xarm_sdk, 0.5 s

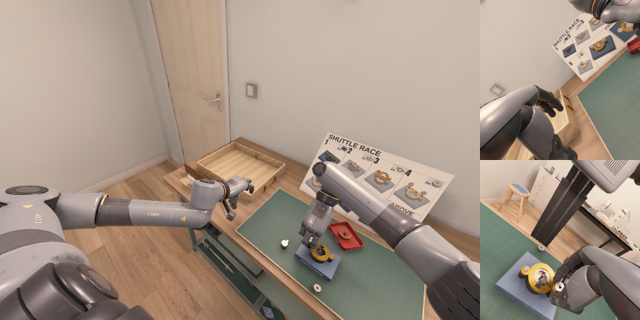R 545 6 877, 0 0 -100, -97 24 0, 16, tips 17 32 124, 25 63 125, 6 65 125, -13 40 67. L 550 280 925, 34 4 -94, -92 21 -33, 69, tips 16 -4 124, 27 -89 125, 6 -89 125, -13 -40 67. Camera 126 45 1440, 71 41 -57, 50 -87 0
right.set_servo_cartesian([545.5, 5.8, 877.5, -179.9, -0.2, -103.6])
right.set_gripper_position(139)
right.move_thumb(16.8, 31.8, 124.0)
right.move_index(25.0, 63.2, 124.8)
right.move_middle(5.6, 64.8, 124.7)
right.move_ring(-13.1, 40.4, 67.1)
left.set_servo_cartesian([549.8, 280.4, 924.9, -160.9, 6.4, -100.5])
left.set_gripper_position(608)
left.move_thumb(16.4, -4.1, 123.6)
left.move_index(27.4, -89.3, 124.9)
left.move_middle(5.6, -89.2, 124.5)
left.move_ring(-13.1, -40.5, 66.6)

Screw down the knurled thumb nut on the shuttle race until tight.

right.set_servo_cartesian([544.1, 5.2, 876.3, -180.2, -0.3, -142.7])
right.set_gripper_position(0)
right.move_thumb(19.7, 57.3, 113.0)
right.move_index(23.7, 47.6, 119.6)
right.move_middle(5.6, 49.9, 119.3)
right.move_ring(-13.2, 40.5, 61.4)
left.set_servo_cartesian([549.5, 279.7, 925.5, -160.9, 6.4, -100.5])
left.set_gripper_position(613)
left.move_thumb(16.5, -4.2, 123.6)
left.move_index(27.7, -89.5, 124.9)
left.move_middle(5.6, -89.4, 124.6)
left.move_ring(-13.2, -40.6, 66.2)
